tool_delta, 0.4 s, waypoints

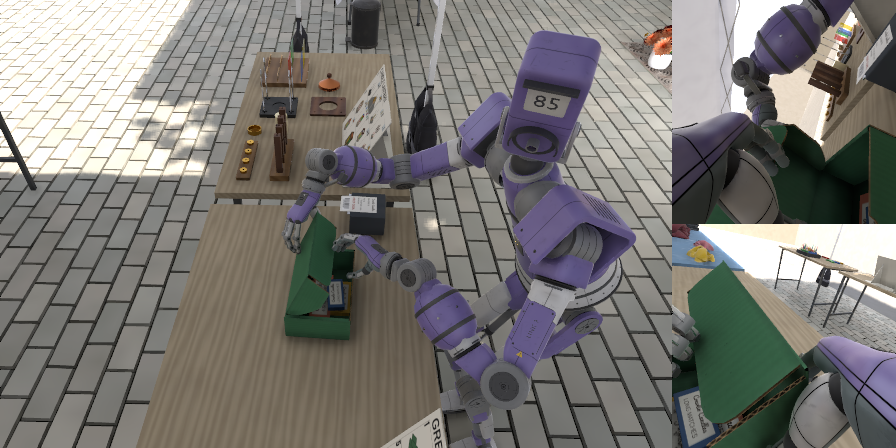R -58 973 1004, 20 94 -29, -74 -5 -67, 74, tips 15 4 126, 20 93 126, 4 95 125, -12 92 121. L 39 950 908, -68 71 18, 30 50 -81, 57, tips 15 -10 124, 21 -83 125, 4 -83 126, -13 -84 121. Base. Camera 1108, 1 67 74, 100 -1 0

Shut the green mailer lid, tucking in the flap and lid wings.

R501501500500500500497t501502500i500500500m500500500r500499500 L500500501500500500501t500500500i500501500m500500500r501502501 B500500500
